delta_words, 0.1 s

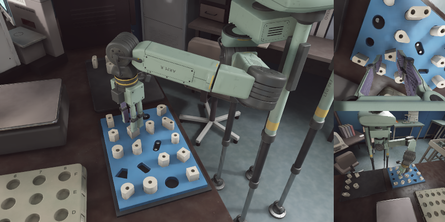R -113 582 657, 0 100 1, 74 1 -67, 39. Base. Camera 659, 0 64 77, 100 0 0

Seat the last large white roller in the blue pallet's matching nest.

R left 9 up 11 away 28 tipaway 0 open 7 B500500500
